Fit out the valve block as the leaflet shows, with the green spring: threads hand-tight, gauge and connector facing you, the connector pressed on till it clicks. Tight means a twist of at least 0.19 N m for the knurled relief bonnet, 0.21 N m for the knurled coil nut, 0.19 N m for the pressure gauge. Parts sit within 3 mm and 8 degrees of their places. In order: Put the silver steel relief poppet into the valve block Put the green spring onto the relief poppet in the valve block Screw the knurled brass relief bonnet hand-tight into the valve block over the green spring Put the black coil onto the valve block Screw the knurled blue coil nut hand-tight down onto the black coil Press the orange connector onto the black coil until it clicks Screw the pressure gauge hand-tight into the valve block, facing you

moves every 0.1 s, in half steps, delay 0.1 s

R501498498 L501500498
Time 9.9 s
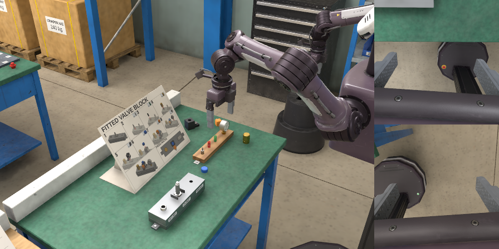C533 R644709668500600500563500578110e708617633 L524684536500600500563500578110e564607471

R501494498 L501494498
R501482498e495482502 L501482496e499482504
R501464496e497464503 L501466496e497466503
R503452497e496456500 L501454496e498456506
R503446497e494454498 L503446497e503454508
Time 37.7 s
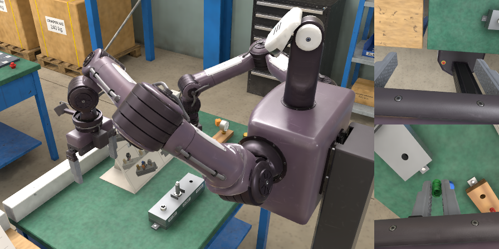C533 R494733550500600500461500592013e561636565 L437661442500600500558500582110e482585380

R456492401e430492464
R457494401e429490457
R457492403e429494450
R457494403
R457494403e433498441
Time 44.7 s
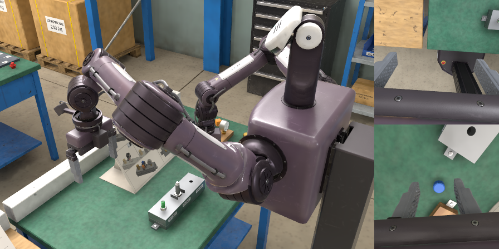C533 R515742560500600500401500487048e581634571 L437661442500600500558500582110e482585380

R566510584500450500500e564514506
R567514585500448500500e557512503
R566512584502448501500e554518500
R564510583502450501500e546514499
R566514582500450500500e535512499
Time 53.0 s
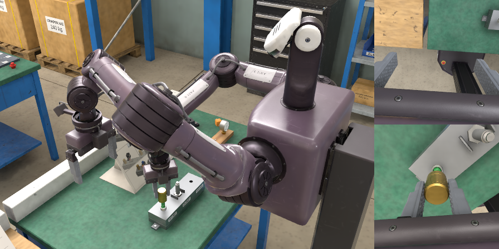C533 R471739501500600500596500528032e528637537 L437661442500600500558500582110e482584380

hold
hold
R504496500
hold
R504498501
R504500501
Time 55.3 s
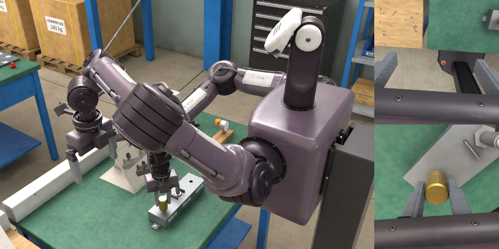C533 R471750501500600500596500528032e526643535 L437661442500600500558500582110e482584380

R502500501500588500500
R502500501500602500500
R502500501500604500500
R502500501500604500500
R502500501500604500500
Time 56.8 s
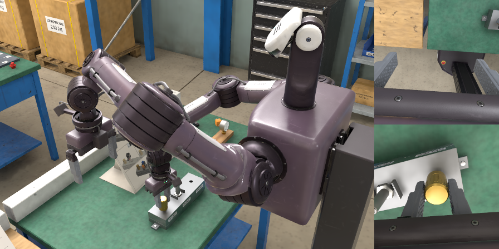C533 R471750501500600500418500443032e530657538 L437661442500600500558500582110e482584380

R502498501500602500500e497500497
R502498501500602500500e496504494
R502498501500602500500e496502494
R502498501500604500500e494498493
R502498501500604500500e499500497
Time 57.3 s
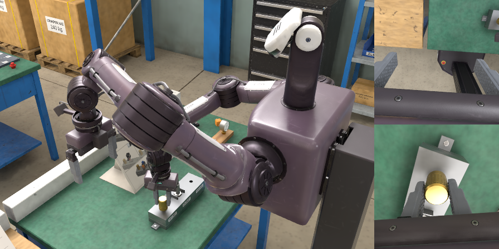C533 R471750501500600500407500537032e530657538 L437661442500600500558500582110e482584380

R502498501500602500500e496504494
R502498501500602500500e498504495
R502498501500604500500e497494497
R502498501500604500500e497498497
R502498501500602500500e499500497
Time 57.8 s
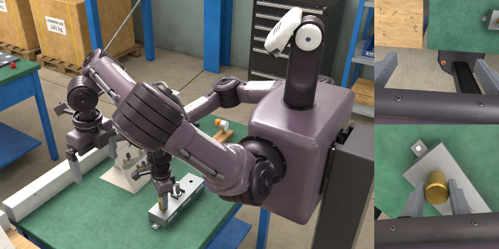C533 R471750501500600500481500598032e531657538 L437661442500600500558500582110e482584380

R502498501500602500500
R502498501500596500500
R502498501500560500500
hold
hold
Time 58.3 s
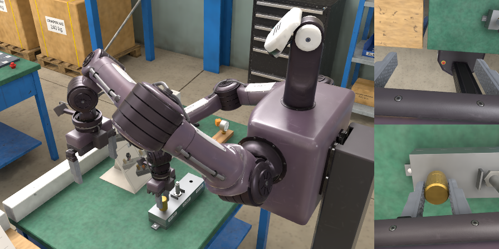C533 R471750501500600500554500584032e531660538 L437661442500600500558500582110e482584380

R502498501500500500500
R502498501500500500514
R502498501500500500508
hold
hold
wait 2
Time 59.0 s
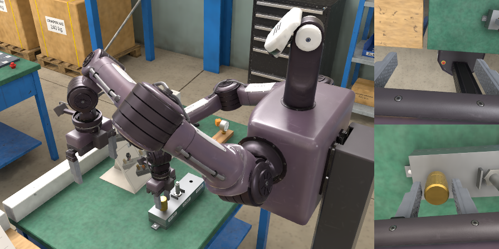C533 R471750502500600500554500584040e531660538 L437661442500600500558500582110e482584380

R504500500500492500500
R504498500500454500500e493484497
R504498500500414500500
R504498501500396500500
R504498501500392500500e488472493
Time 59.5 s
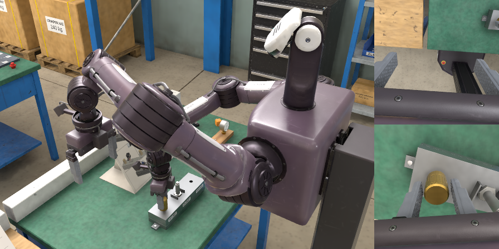C533 R471750501500600500501500600040e530656538 L437661442500600500558500582110e482584380

R504498501500392500500
R503498499500392500500
R503500499500394500500e489470489
R502498501500394500500
R504498501500392500500
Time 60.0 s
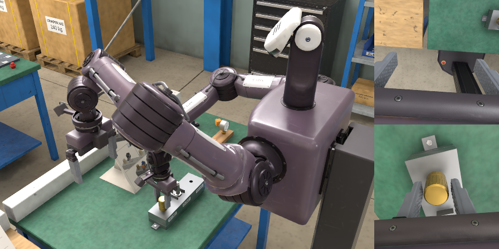C533 R471750501500600500414500552040e527647536 L437661442500600500558500582110e482584380

R504498500498392499500
R504498500498394499500e491466484
R502498501499394502500
R502498501499394502500
R504498501500394500500
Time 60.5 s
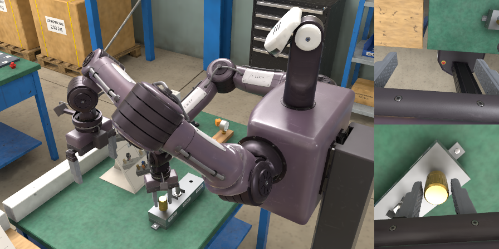C533 R471750501500600500412500453040e525638533 L437661442500600500558500582110e482584380

R504498501500392500500e494486489
R503498499500392500500e496496494
R502498501500394500500e497502497
R504498501500394500500e499506502
R504500501500392500500e499508502
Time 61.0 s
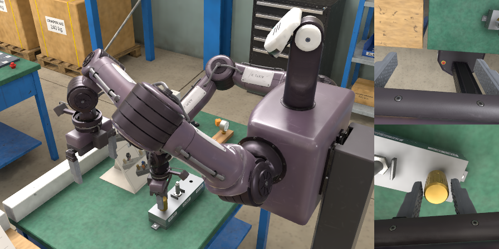C533 R471750501501600500496500400040e524636531 L437661442500600500558500582110e482584380

R502500501500392500500e497502497
R502498501498392499500e497498497
R503498499498392499500e498502499
R504498501499394502500e501504503
R504498501499394502500e500502500
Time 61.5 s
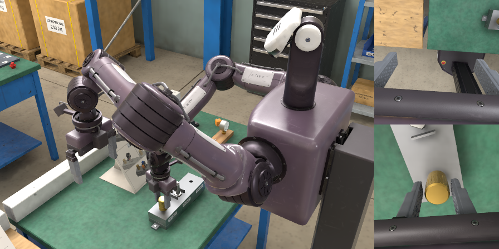C533 R471750501500600500584500446040e524636532 L437661442500600500558500582110e482584380

R502498501500392500500e498506495
R503500499500400500500
R504500500500438500500e497498492
hold
hold
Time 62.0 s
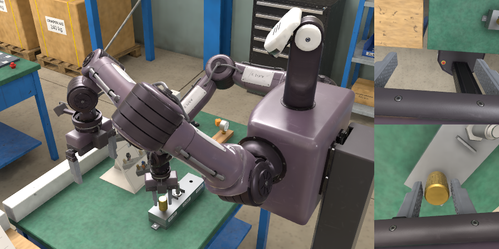C533 R471750501500600500599500512040e524635531 L437661442500600500558500582110e482584380

R502498501500500500486
hold
hold
hold
hold
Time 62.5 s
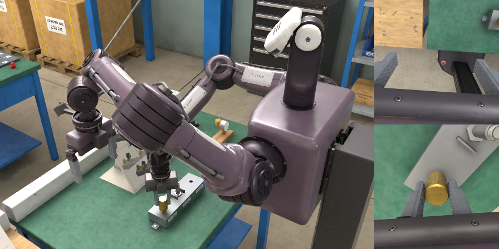C533 R471750502500600500599500513032e524636531 L437661442500600500558500582110e482584380

hold
R503498499500508500500
R503498499500548500500
R503498499500588500500
R503498499499604502500
R503498499499608502500
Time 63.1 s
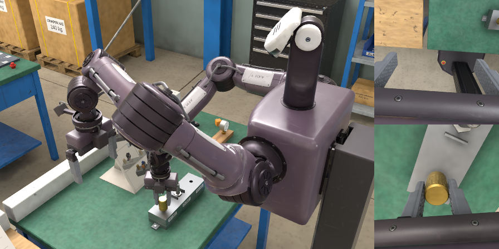C533 R471750502500600500595500468032e526641534 L437661442500600500558500582110e482584380

R502498501500608500500
R502498501500608500500
R500498500499608502500
R500498500499608502500
R500498500500608500500
